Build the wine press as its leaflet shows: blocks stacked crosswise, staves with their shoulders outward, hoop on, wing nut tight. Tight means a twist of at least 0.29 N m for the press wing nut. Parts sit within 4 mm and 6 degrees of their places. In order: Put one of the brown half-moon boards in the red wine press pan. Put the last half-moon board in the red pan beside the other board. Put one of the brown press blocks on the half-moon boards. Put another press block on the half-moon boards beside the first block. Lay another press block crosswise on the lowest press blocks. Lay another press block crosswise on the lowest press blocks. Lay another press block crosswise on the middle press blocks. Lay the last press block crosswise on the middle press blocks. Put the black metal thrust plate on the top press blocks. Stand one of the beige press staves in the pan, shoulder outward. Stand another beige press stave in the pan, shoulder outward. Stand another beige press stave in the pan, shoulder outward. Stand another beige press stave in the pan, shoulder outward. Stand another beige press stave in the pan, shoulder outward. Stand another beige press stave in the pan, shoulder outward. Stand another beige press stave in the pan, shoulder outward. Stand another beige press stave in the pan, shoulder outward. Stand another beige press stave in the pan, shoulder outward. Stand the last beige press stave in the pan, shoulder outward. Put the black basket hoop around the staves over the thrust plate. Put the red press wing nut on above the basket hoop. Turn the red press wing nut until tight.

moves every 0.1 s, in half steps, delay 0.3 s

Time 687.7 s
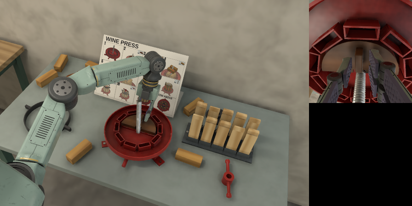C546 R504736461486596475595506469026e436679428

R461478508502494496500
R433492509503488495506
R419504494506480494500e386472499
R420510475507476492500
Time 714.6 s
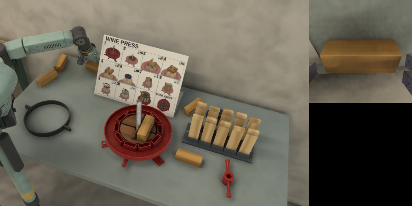C546 R437756564517593533412500547120e344704507

R500502500500500500460
R500502500500500500460
R500500500500500500460
R500500500500500500490
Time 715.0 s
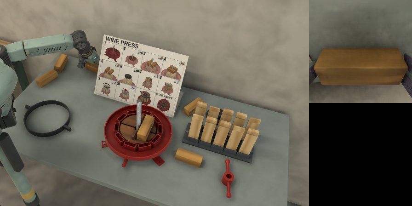C546 R437760564517593533412500547112e344706507

R500500500500500500490
R500502500500500500490
R500498500
R500480500
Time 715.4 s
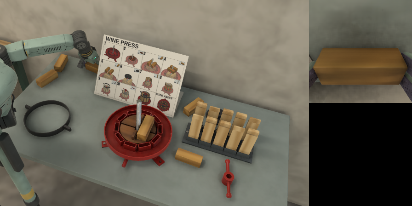C546 R437760564517593533412500547109e344706507

R497462496500502500500
R489452478500512500500
R478456454500526500500
R463454425500542500500e429492471
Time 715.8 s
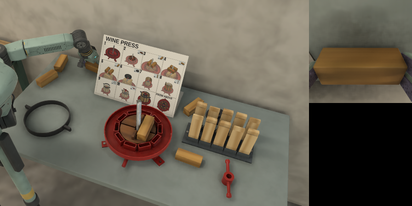C546 R437758564517593533412500547109e344706507

R455450403500554500500e419498460
R469450385498560499500
R493456375497558501500
R521464375497552501500
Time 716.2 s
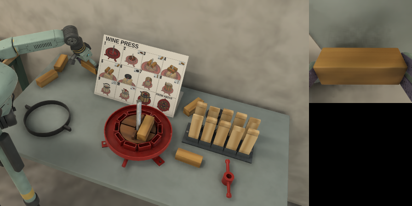C546 R431748553524593529424499565109e335702503

R540468373497548501500
R557472379497542501500
R567476382497536501500
R575478384498532499500
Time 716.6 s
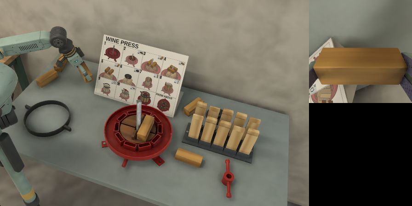C546 R431740528533593518454499589109e324701497

R579480388498528499500
R585484391498526499500
R587486395500526500500
R587490395500528500500
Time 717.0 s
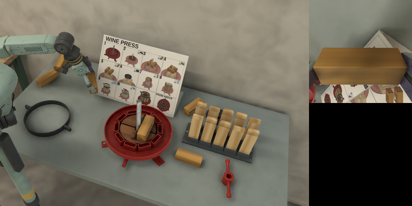C546 R445735504536593509477500597109e333697502

R587492395498530499500e616490525
R589496396498532499500
R588498398499532497500
R589500396499534497500
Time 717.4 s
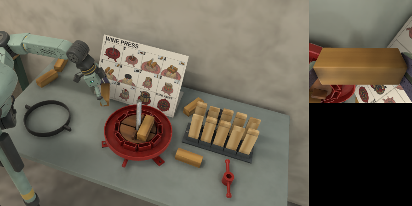C546 R463732482536593502496500600109e353691509

R583500402499534497500
R569500419498528499500
R551500439500522500500
R526500469
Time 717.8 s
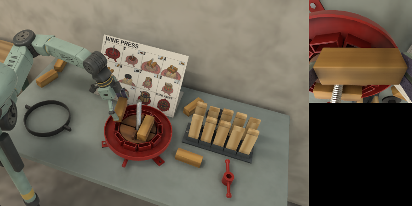C546 R481732461536593493519500598109e379689512

R510500490499504497500
hold
hold
R502512501
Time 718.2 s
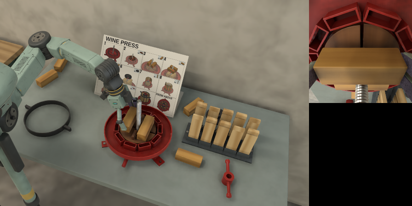C546 R491732451535593488532500595109e396689509

R505524503
R505534503
R502532501
R498520499
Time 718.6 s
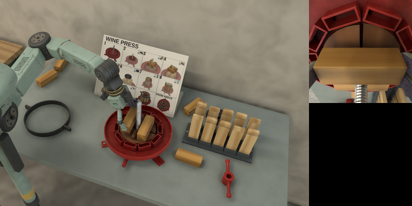C546 R491734451535593487532500595109e395690509

hold
hold
R502500501502500501514
hold
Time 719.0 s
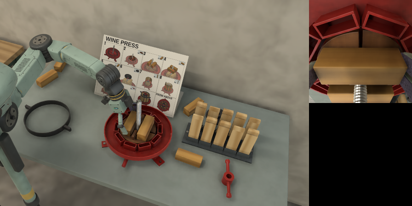C546 R491739451536593487532500595109e396693510

R500500500
hold
R500496500
R500478500
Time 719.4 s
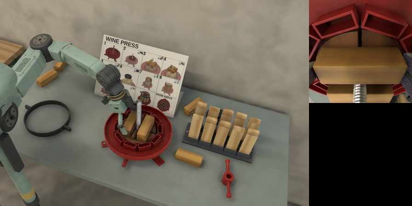C546 R492739451535593488532500595118e396692509

R499458502500498500500
R489456508500492500500
R475468521500480500500
R446486544500460500500
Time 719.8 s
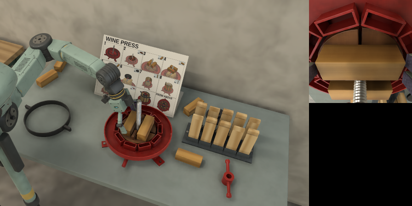C546 R492736451535593488532500595120e396691509

R422496564500440500500
R402506579500426500500e389482508
R394510586500418500500e386484499
R390512593499414502500
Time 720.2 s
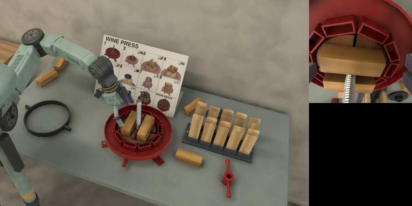C546 R484731457537593496512500599120e389686510

R392514589499414502500
R391516591501414503500
R388516592501414503500
R390516588501416503500
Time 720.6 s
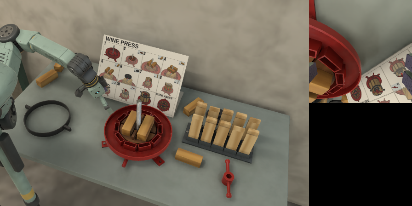C546 R462733475534593516456501590120e366683510

R390518588501416503500
R390518588502418501500e422498467
R387518591500416500500e426504464
R389518587499418502500e437502465
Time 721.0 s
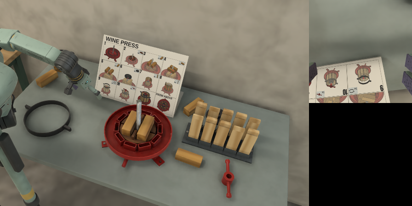C546 R439736493518593532412500548120e345679504

R386518588501416503500e444498465
R387516586501418503500
R389516587501418503500
R390518584501420503500
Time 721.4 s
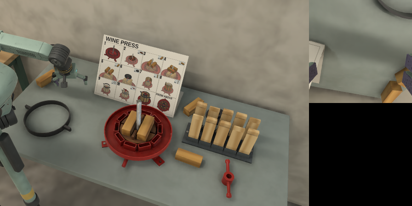C546 R416740511497593536400500491120e329679497

R395518579502424501500
R414514565502438501500
R440508547502454501500
R468504526499476502500
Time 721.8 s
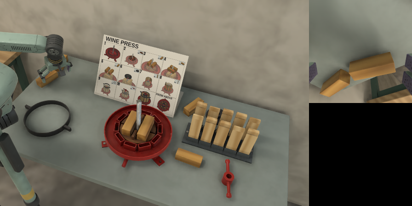C546 R393743528477593529422500438120e320680490

hold
R499502502502500501500
hold
hold
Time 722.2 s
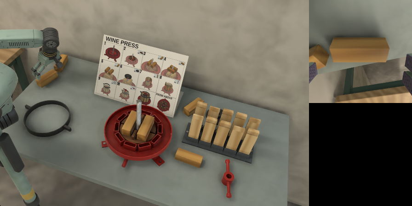C546 R382745536470593521442499419120e317680488

R489510512
R477522522e487520495
R479542518
R489554508
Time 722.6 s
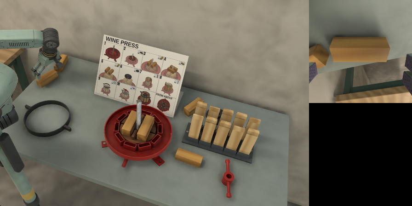C546 R382745536469593522441500419120e317680488

R497556501
R500550500500500500500
R500536500
R500518500500500500460
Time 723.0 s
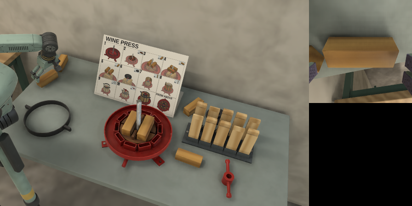C546 R378754539469593522441500419120e315685488

R500506500500500500460
R500502500500500500460
R500500500500500500460
R500500500500500500460
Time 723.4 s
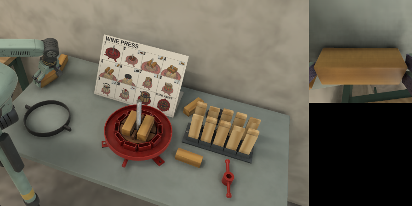C546 R378760539469593522442500419118e316688489

R500500500500500500490
R500500500500500500490
R500500500500500500490
R500498500
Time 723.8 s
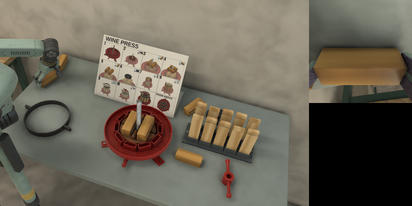C546 R378760539469593522442500419109e316689489

R500480500
R505460496500502500500
R521454475500508500500
R543458451500514500500
